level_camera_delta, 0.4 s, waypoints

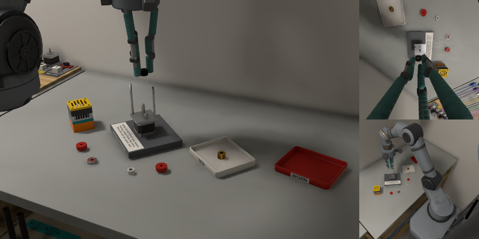R -96 355 954, 1 100 0, -42 0 -91, 21. Base. Camera 535, -1 46 89, 100 3 0

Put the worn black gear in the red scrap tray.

R593514458502544497491 B500500500
